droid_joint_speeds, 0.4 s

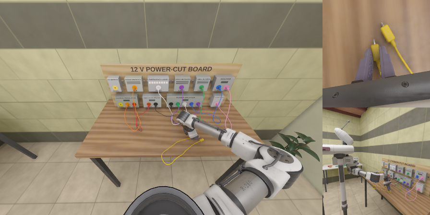R joints 68 89 -105 113 59 -95 129, 693 -205 817, 9 -49 -87, -99 -16 -1, 13. Torso joints 636. Base. Camera 255 5 1437, 76 4 -65, 6 -100 0

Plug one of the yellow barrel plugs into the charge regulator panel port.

[-0.04, 0.13, 0.21, 0.07, 0.21, -0.16, 0.00, 1.00, 0.001, 0.000, 0.000, 0.000]
